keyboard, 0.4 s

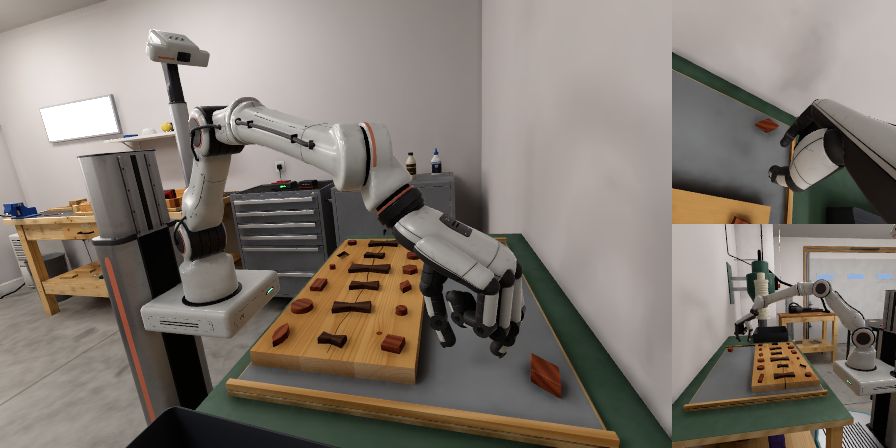R 158 282 407, 1 100 0, 88 -1 -48, 25, tips 21 34 177, 22 98 178, 9 62 106, -14 57 94, -30 55 85. Base. Camera 369, -3 25 97, 99 10 0

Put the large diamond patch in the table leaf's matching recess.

> d76 f15 s4 q1 l1 x1
